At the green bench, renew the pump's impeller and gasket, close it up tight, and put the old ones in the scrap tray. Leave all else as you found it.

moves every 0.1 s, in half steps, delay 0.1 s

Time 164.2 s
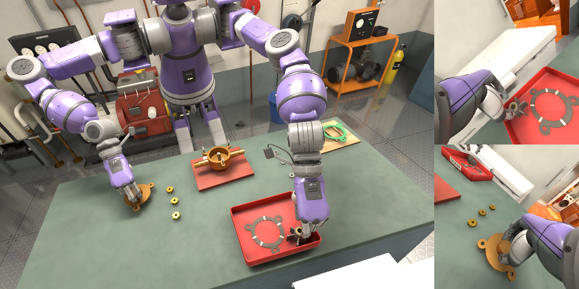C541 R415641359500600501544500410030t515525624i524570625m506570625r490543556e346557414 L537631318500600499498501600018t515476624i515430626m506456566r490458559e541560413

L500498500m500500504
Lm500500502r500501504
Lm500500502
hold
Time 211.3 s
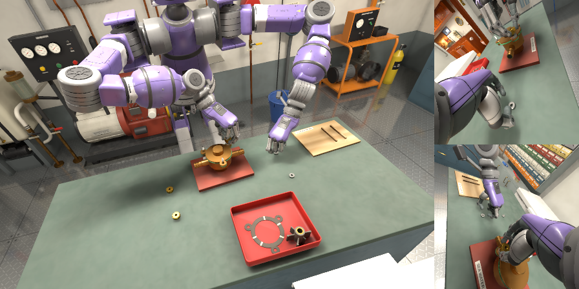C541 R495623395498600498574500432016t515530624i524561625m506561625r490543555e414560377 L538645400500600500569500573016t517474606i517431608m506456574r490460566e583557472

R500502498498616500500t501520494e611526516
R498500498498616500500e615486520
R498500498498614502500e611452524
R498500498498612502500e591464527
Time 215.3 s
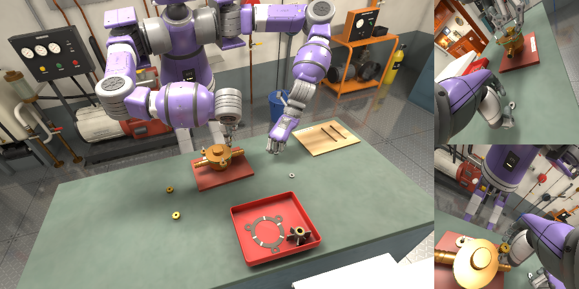C541 R494623396501600500480500598029t515525624i524569626m506569625r490541563e434565381 L538645400500600500569500573016t517474606i517432608m506456574r490460566e583557472

R500500498498384500500e579492527
R500500498498386500500
R500500500496388500500 L500500500
R500500500496386500500
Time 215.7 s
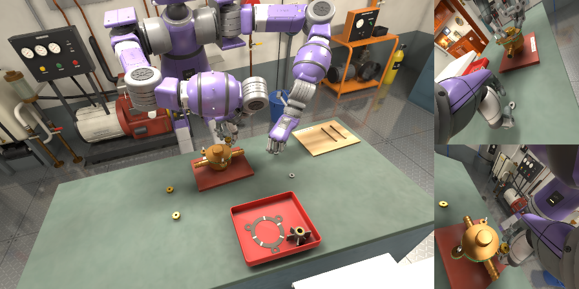C541 R494623396501600501414500551029t515525624i524569626m507569625r490540566e448562385 L538645400500600500569500573016t517474606i517431608m506456574r490460566e583557472

R500500498498386500500
R500500498498386500500
R500500500500388500500e494484494
R500500500500388502500e480504489
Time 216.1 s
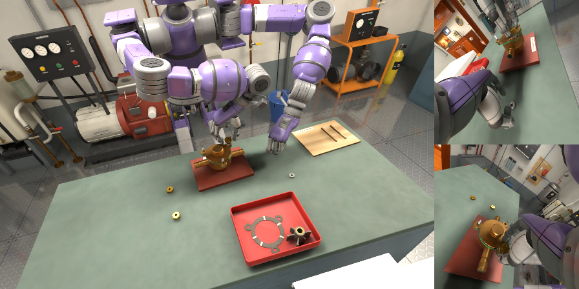C541 R494623395501600500402501480029t515525624i524569626m507569625r490540566e450558386 L538645400500600500569500573016t517474606i517431608m506456574r490460566e583557472

R500500500500388500500e465506483
R500500500500388500500e455496480
R500500500500386500500
R500500500500388500500
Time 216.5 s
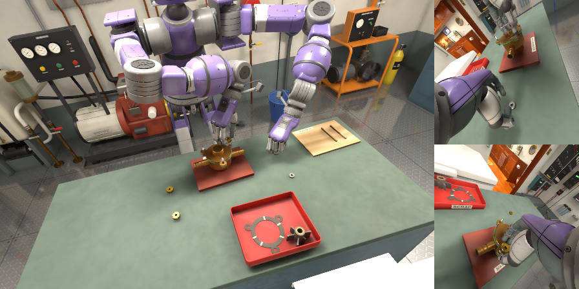C541 R494623395500600501458501409029t515525624i524569626m507569625r490540566e441556382 L538645400500600500569500573016t517474606i517431608m506456574r490460566e583557472

R500500500500388500500
R500500500500388500500
R500500500500386500500
R500500500502386500500
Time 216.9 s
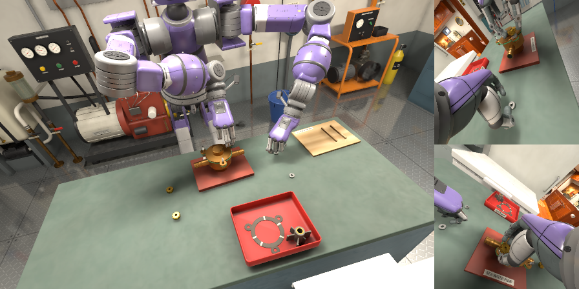C541 R495623395500600500538500408029t515525624i524569626m507569625r490540566e424547378 L538645400500600500569500573016t517474606i517431608m506456574r490460566e583557472

R500500500502388500500
R500500500502390500500
R500498498500424498500e458462505
hold
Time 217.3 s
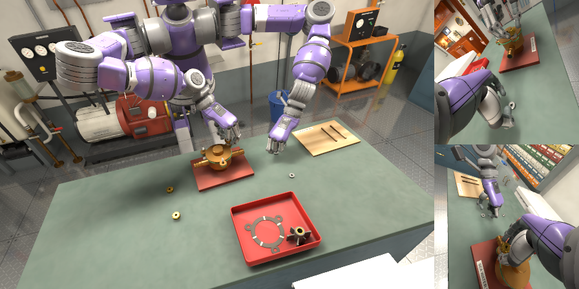C541 R494623396499600500589501455029t515525624i524569626m507569625r490540566e411541377 L538645400500600500569500573016t517474606i517431608m506456574r490460566e583557472

R502500496502496498500
hold
R500500498
Rt500502500i500498500m500498500
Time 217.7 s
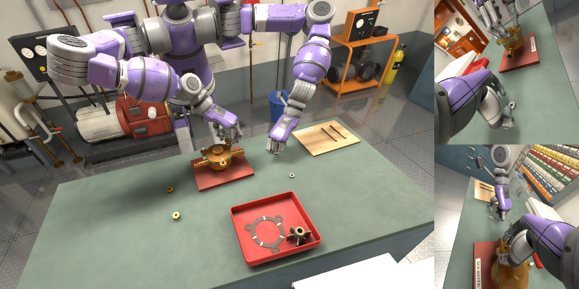C541 R494623395500600500595500468029t515525624i524569626m507569625r490540566e409539378 L538645400500600500569500573016t517474606i517432608m506456574r490460566e583557472

Rt500505500i500494500m500495500
Rm500495500
Rt500505500i500494500m500495500
R500500500500502502500t500502500i500494500m500495500
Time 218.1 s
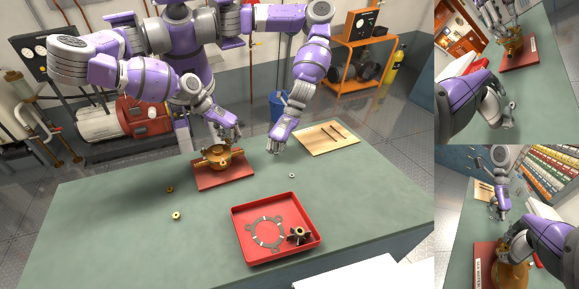C541 R494623395500600500595500468021t515528625i524564626m507564625r490540566e409539378 L538645400500600500569500573016t517474606i517431608m506456574r490460566e583557472

Rt500499500i500499500m500495500
Rt500504499i499497499m500498499
R498502500500502500500t501513496i499493497m499496497r500500498
R498502502500504500500t502521494i498490497m499493496r500500497
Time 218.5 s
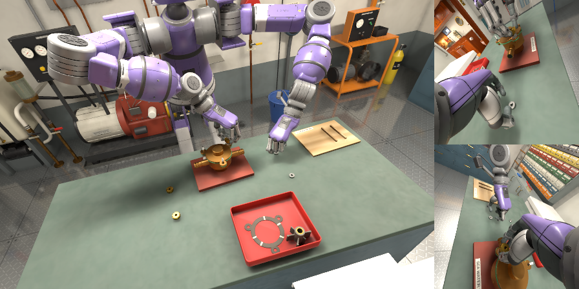C541 R494623395499600500594501467018t515529624i524562626m506562625r490540565e410538378 L539645400500600500569500573016t517474606i517432608m506456574r490460566e583557472

R500500500500538500500t501516495i499491497m499494497
R500500500500582500500m500494498r500500497e538540493
R500500500500606500500t502515495i498490496m500493497r500500497
R502500500498612500500t503517494i498489496m500492497
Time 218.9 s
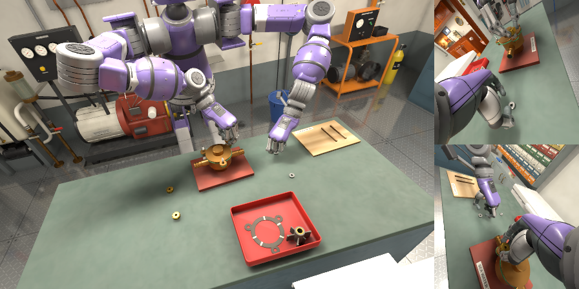C541 R494623395500600501575501433016t514531624i524563626m506562625r490540562e413543377 L538645400500600500569500573016t517474606i517431608m506456574r490460566e583557472

R502500498498612500500t503520493i498488496m500491496r500501497e600538513
R500498498498616500500t504521493
R500498500500614500500r500501497e587536523
R500500500500612502500e583508527
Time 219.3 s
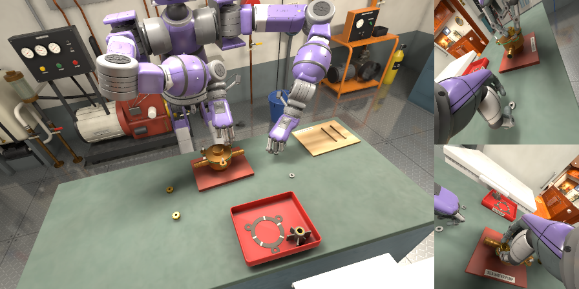C541 R494623395501600501491501400016t514530624i525561625m506561625r490541558e436554380 L539645400500600500569500573016t517474606i517432608m506456574r490460566e583557472

R502498498500612502500e565526526
R502498498498612500500t504521493r500501498
R500500498498614500500e539528521
R500500498500614500500e533502517
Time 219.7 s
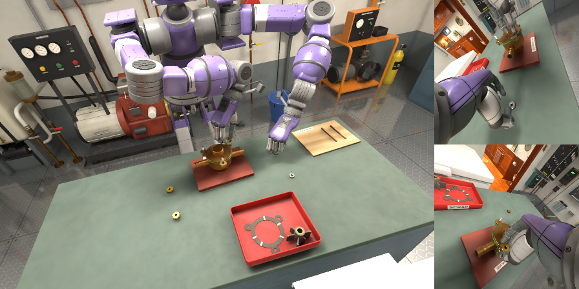C541 R494623396501600500421501439016t514530624i525561625m506561624r490542556e448560385 L538645400500600500569500573016t517474606i517432608m506456574r490460566e583557472

R500498498500614500500e520502511
R500498498500612500500
R500498498500614500500e494516498
R500500498500612500500
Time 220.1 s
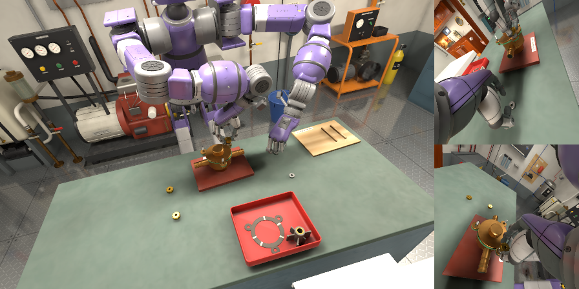C541 R494623396500600500400500507016t514530624i525561625m506561625r490543555e450561387 L538645400500600500569500573016t517474606i517432608m506456574r490460566e583557472

R500498498500612498500t506521493i497488496r500501500e465512483
R498498498500614498500e451494476
R498500498500616498500
R500498498500614500500
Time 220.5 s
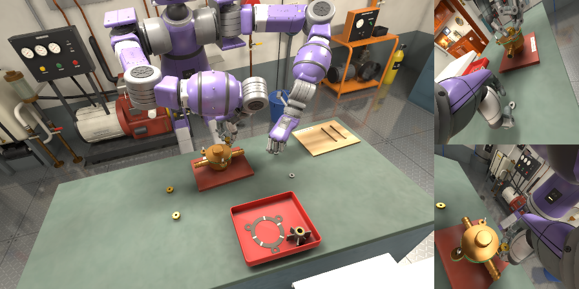C541 R495623396500600499445501584016t515530624i524562625m506561624r490543555e441563382 L539645400500600500569500573016t517474606i517431608m506456574r490460566e583557472

R498498498500614500500
R498500498500614498500
R498498500500614498500
R498498500500614498500
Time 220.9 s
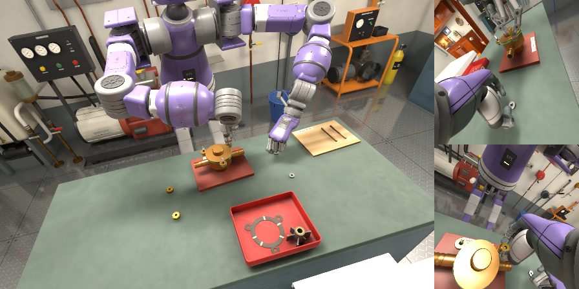C541 R495623395499600499514501599016t516530624i524562625m506561624r490543555e427564379 L539645400500600500569500573016t517474606i517431608m506456574r490460566e583557472

R498500500500616498500
R498498500498612498500
R498498500500574496500m500493498
R498498502500532496500
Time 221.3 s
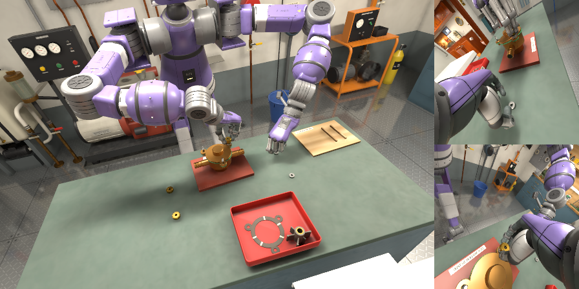C541 R495623395499600500583501556016t516531624i524562626m506561625r490543555e405561378 L538645400500600500569500573016t517474606i517432608m506456574r490460566e583557472

hold
R500498502500500498500
Rt503518494i498489496m499493497
Rt501508498i499495499m500497499
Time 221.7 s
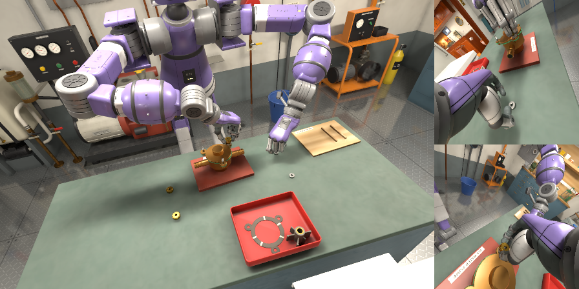C541 R495623395499600500585500553016t515530624i524562626m506561625r490543555e404561378 L538645400500600500569500573016t517474606i517431608m506456574r490460566e583557472

R498500502t500499500i500501500m500501500
hold
R500500502500496500500t500499500i500502500m500502500
R500500500498462500500t501498500i500502500m500502500
R500502500498420500500t501496500i500505500m500505500
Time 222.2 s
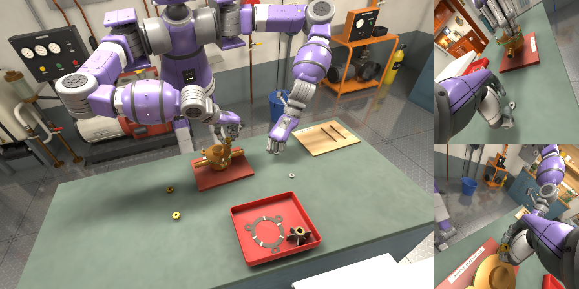C541 R494623395499600500582500557020t515528624i524564626m506563625r490543555e404561378 L538645400500600500569500573016t517474606i517432608m506456574r490460566e583557472

R500500500500394500500t500496500m500506500r500498505
R500500500502386500500t500498500m500506500r500499505
R502498498500388500500m500502500r500499505
R502500500498386500500r500499505
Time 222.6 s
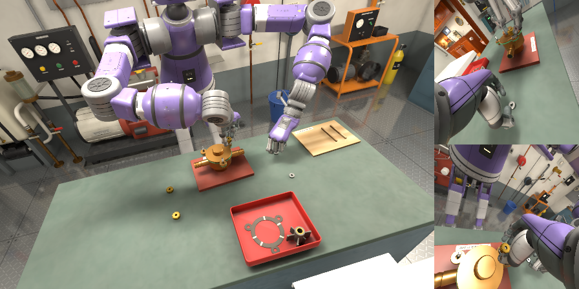C541 R494623395500600500510500599030t516525624i524569626m506570626r490542560e424565378 L538645400500600500569500573016t517474606i517431608m506456574r490460566e583557472

R500500500498386502500i499500500r500499505
R500500498498386502500r500499504
R500500498498388500500
R500500498498386500500r500499501e565492526
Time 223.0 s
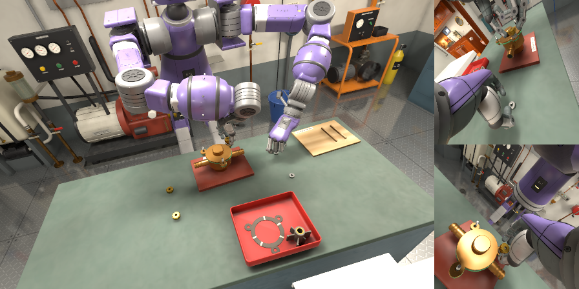C541 R494623396501600501433500575029t516525624i523569626m506569625r490541565e443563383 L538645400500600500569500573016t517474606i517432608m506456574r490460566e583557472

R500500498496388500500
R500500498496388500500
R500500498498386500500
R500502500500388500500e508486502
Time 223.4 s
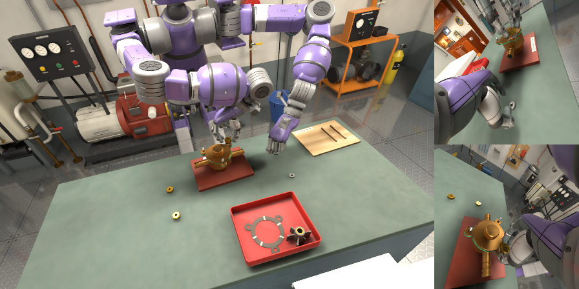C541 R494623395501600500401501511029t516525624i523569626m506569625r490540566e449561386 L538645400500600500569500573016t517474606i517431608m506456574r490460566e583557472

R500500500500388500500e492490494
R500500500500388500500e480500489
R500500500498390500500e465506483
R500500500500388500500
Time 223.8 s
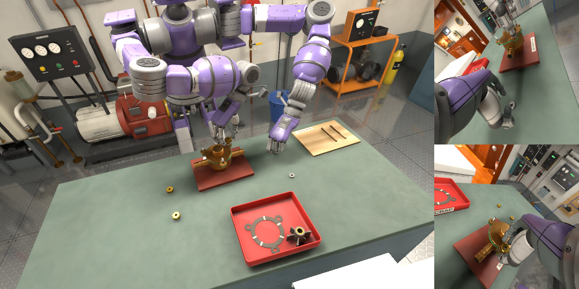C541 R494623395501600500425501434029t516525624i523569626m506569625r490540566e448558385 L538645400500600500569500573016t517474606i517432608m506456574r490460566e583557472

R502500500500390500500
R502500500500386500500
R500500500500386500500
R498500500500388500500
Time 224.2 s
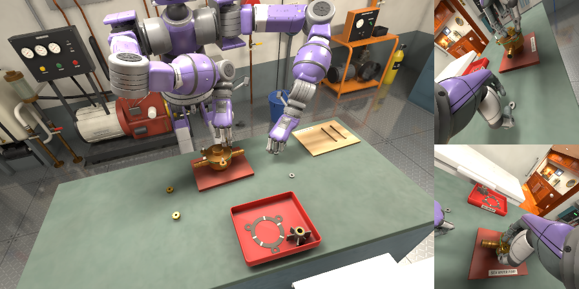C541 R495623395500600500508500400029t516525624i523569626m506569625r490540566e434550380 L538645400500600500569500573016t517474606i517432608m506456574r490460566e583557472

R498500500500388500500
R500500500502388500500t499500500
R500498500502388500500
R500498498502388500500
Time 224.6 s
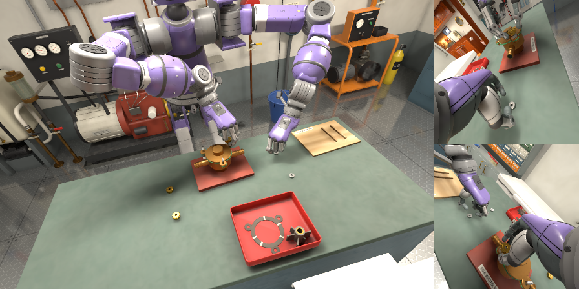C541 R494623396499600500572501431029t515525624i523569626m506569625r490540566e420544377 L538645400500600500569500573016t517474606i517432608m506456574r490460566e583557472

R502498496500426498500
R502498496500468498500
hold
R500500498502502500500
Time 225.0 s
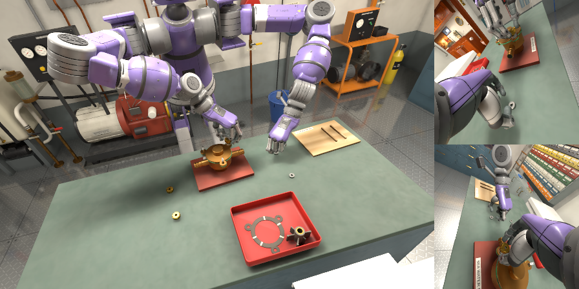C541 R494623396499600499595500469029t515525624i523569626m506569625r490540566e410538378 L538645400500600500569500573016t517474606i517432608m506456574r490460566e583557472

Rt500502500i500497500m500498500
Rt500505500i500494500m500495500
Ri500494500m500495500
R502500500500502500500t500505500i500493500m500495500e502496500
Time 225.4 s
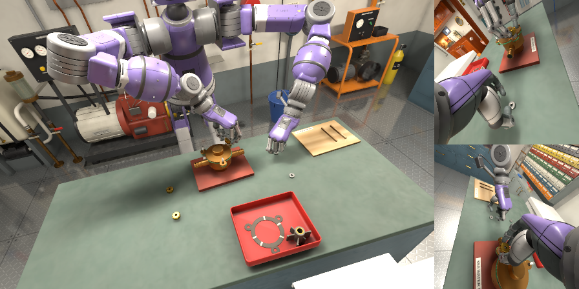C541 R494623395500600500595500468023t515528624i523565626m506566626r490540566e410538378 L538645400500600500569500573016t517474606i517432608m506456574r490460566e583557472

Rt500502500i500498500m500495500e502496500
R500502500500502500500t500499500i500499499m500495500
Rm500497500
Rt501509498i499493498m500497498
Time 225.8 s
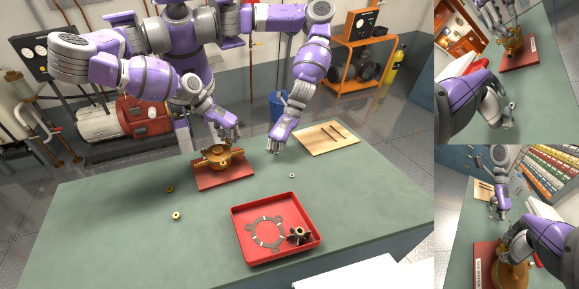C541 R495623395500600500594500467020t514528625i524563626m506562626r490540566e410538378 L538645400500600500569500573016t517474606i517432608m506456574r490460566e583556471

R500500500500504500500t502518495i499489497m500494496r500500497
R500500500500538500500t502521494i499488497m500492496
R500500500500582500500r500500497e538538493
R500500500500606500500t504521493i498488496m499491496r500500497
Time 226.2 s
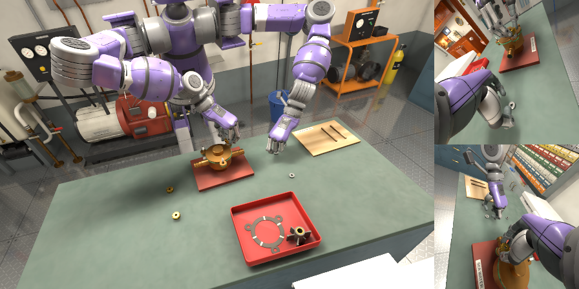C541 R494623395500600501587501450016t513530624i525561626m507561625r490540563e411540378 L538645400500600500569500573016t517474606i517432608m506456574r490460566e583557471

R500500500500614500500t504522493i497488496m499490496
R500500500498614500500t505522493r500500497e600540513
R500500500498614500500r500501497
R500500500498614502500e589534523
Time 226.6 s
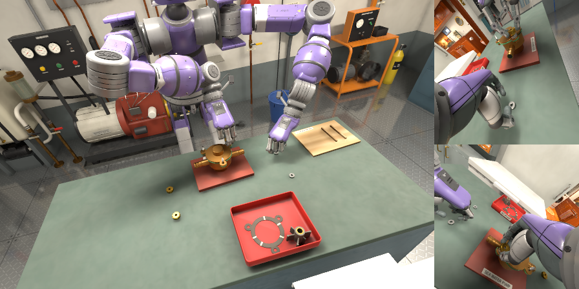C541 R494623395501600501522501403016t514530624i524561626m506561625r490540560e428549378 L538645400500600500569500573016t517474606i517431608m506456574r490460566e583557472

R500500500500614502500t505522492m500492496r500501497e585508529
R502498500500616500500e565540526
R502498500498614500500
R500500498500612502500m499491496r500501499e539530521
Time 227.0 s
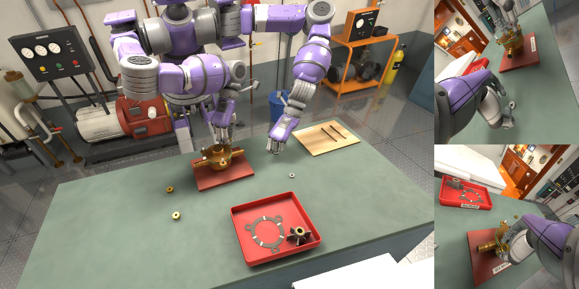C541 R494623396501600500435501424016t514530624i524561626m507561625r490541557e446559384 L538645400500600500569500573016t517474606i517431608m506456574r490460566e583557472

R502500498500614502500e535500519
R502498498500614500500e520500511
R500498498500612500500
R500498498500614500500
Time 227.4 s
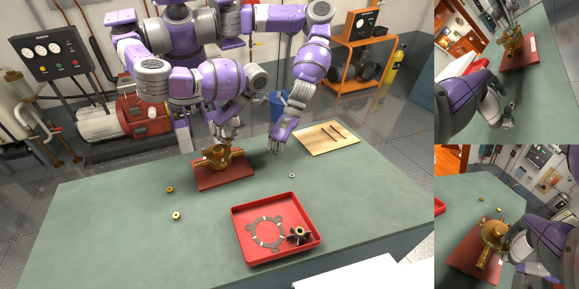C541 R494623396500600500400500497016t514530624i524561626m506561625r490542556e450561387 L538645400500600500569500573016t517474606i517432608m506456574r490460566e583557472

R500498498500612500500
R500498498500614498500
R500500498500612498500e453498478
R500500498500614498500
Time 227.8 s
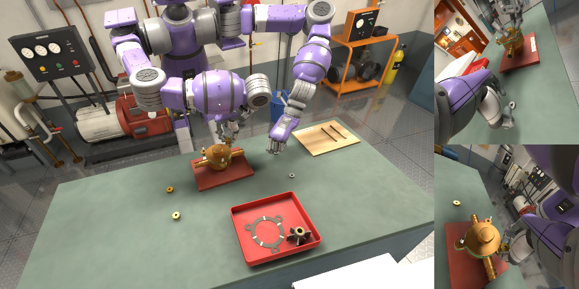C541 R495623396500600500430500571016t514530624i524561626m506561625r490542556e444565384 L538645400500600500569500573016t517474606i517431608m506456574r490460566e583557472

R500498498500612500500
R498498498500616498500
R498498498500614498500
R498498498500614498500e393498482
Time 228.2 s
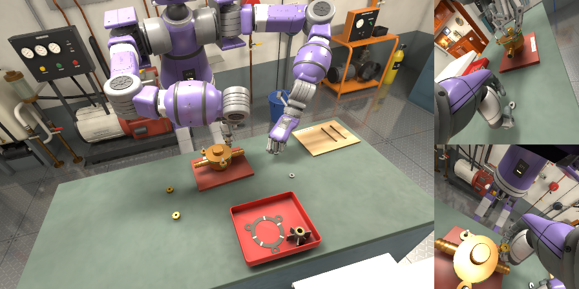C541 R495623395499600499504501600016t514530624i524561626m506561625r490542556e426567379 L539645400500600500569500573016t517474606i517431608m506456574r490460566e583557472

R498498500500614498500
R498498500500612498500
R498498500500608498500
R498498500502578496500t506522492i497487495r500501500
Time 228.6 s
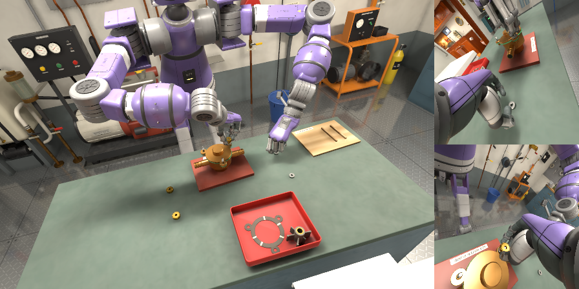C541 R495623395498600499575502566016t514530624i524561626m506561625r490542556e407564378 L538645400500600500569500573016t517474606i517431608m506456574r490460566e583557472

R498498502502536496500
R500498502500508498500
hold
Rt505520494i499488496m500492497
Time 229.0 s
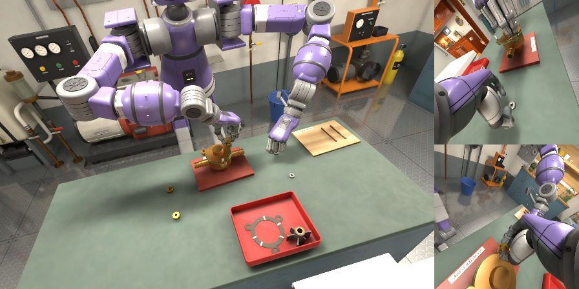C541 R495623395499600500585500553016t515530624i523561626m506561625r490543556e403563378 L538645400500600500569500573016t517474606i517431608m506456574r490460566e583557472

Rt502509498i499494499m500497499
Rt499500500i500501500m500501500
R498500500t500499500
R498500500498498500500t500499500i500502500m500502500
R500500500498468500500t500498500i500502500m500502500
R500500500500426500500t500496500i499504500m500504500
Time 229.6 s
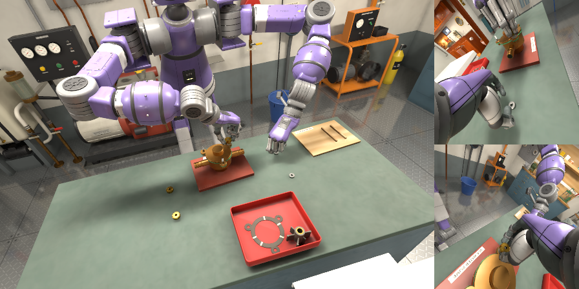C541 R494623395499600500583501555020t514528624i524564626m506563625r490543556e403563378 L538645400500600500569500573016t517474606i517431608m506456574r490460566e583557472

R500502500500398500500i500506499m500506500r500498504
R500500500500390500500t501498500i500504500m500506500r500499505
R502500500500388500500i501502500m500503500r500499505
R502498500500386500500r500499505
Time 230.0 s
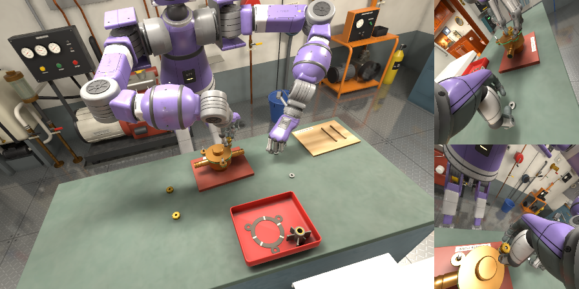C541 R494623395500600500525500597030t514525624i523569626m506569625r490542560e417566378 L538645400500600500569500573016t517474606i517432608m506456574r490460566e583557472

R502500500498386502500r500499505
R500500498498384502500r500499504
R500500498498388500500
R500500498498386500500
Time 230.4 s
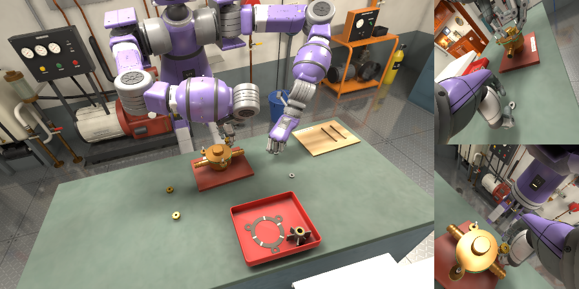C541 R494623396501600501437500577030t515524624i524569626m506570625r490540566e442564383 L539645400500600500569500573016t517474606i517431608m506456574r490460566e583557472

R500500498496388500500
R500500500498386500500
R500500498498386500500
R500500498498388500500e508486504
